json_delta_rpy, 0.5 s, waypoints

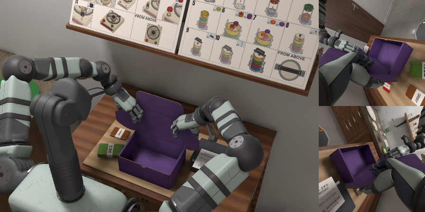R 529 -113 183, 18 5 -98, -23 97 0, 49, tips 12 8 105, 18 70 106, 3 69 105, -10 70 102. L 530 107 184, 20 -5 -98, 24 97 0, 48, tips 13 -8 105, 18 -70 106, 3 -69 105, -10 -69 102. Base. Camera -416 -463 1286, 65 31 -69, 43 -91 -1

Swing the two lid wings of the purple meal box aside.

{"right": {"position": {"x": -20.1, "y": 29.1, "z": -0.7}, "rotation": {"roll": -0.5, "pitch": -0.2, "yaw": -17.5}, "grip": 0.59, "thumb": {"thumb_x": 0.0, "thumb_y": 1.9, "thumb_z": 0.0}, "index": {"index_x": -0.1, "index_y": -0.4, "index_z": 0.0}, "middle": {"middle_x": 0.0, "middle_y": -0.6, "middle_z": 0.0}, "ring": {"ring_x": -0.3, "ring_y": 0.6, "ring_z": 0.0}}, "left": {"position": {"x": -20.7, "y": -29.3, "z": 0.0}, "rotation": {"roll": 0.1, "pitch": 0.2, "yaw": 17.5}, "grip": 0.59, "thumb": {"thumb_x": 0.3, "thumb_y": -0.8, "thumb_z": 0.1}, "index": {"index_x": 0.0, "index_y": 0.4, "index_z": 0.0}, "middle": {"middle_x": 0.0, "middle_y": 0.6, "middle_z": 0.0}, "ring": {"ring_x": -0.3, "ring_y": -0.4, "ring_z": 0.1}}, "base": {"forward": 0.0, "left": -0.2, "turn_left": 0.0}}
